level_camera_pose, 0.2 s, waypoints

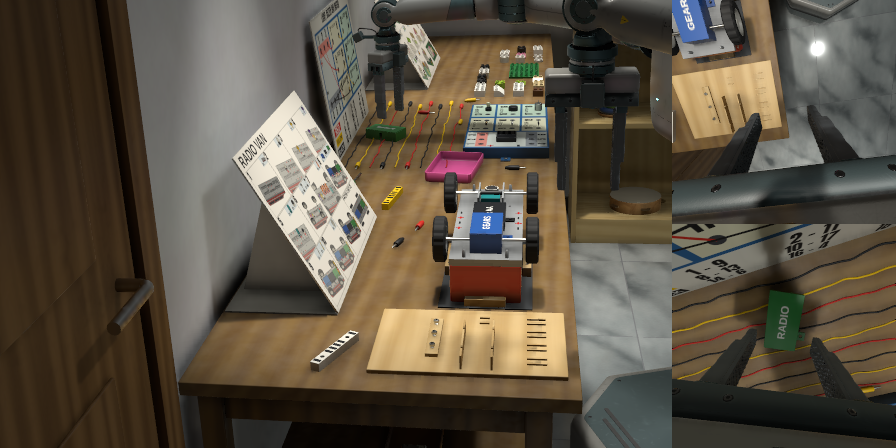R 106 683 2592, 1 100 0, 57 0 82, 76. L 345 493 1401, 0 100 0, 98 0 -18, 65. Base. Camera 760, -2 36 93, 100 6 0
R527671898501600500557500582076 L586623600500600500598500482065 B500500500

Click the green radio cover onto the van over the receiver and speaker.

R527672898
